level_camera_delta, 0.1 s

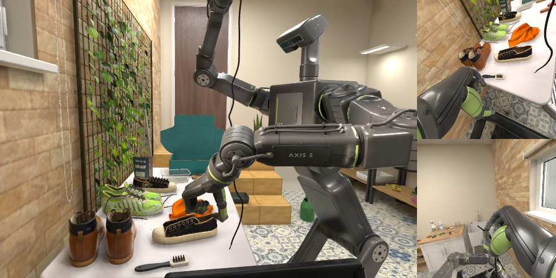R 99 -315 747, 53 51 -68, -47 -50 -73, 0, tips 18 38 107, 19 52 108, 6 45 63, -10 43 56, -22 42 51. L 5 268 579, 10 99 14, 78 0 -62, 16, tips 17 -25 107, 17 -69 108, 6 -44 74, -10 -40 66, -22 -39 60. Base. Camera 467, 0 13 99, 100 -2 0

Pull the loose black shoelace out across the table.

R496507484500500500500t501507497i501494497m500500500r500500500l500500500 L500500500500500500501t499500500m500500500r500500500l500500500 B500500500
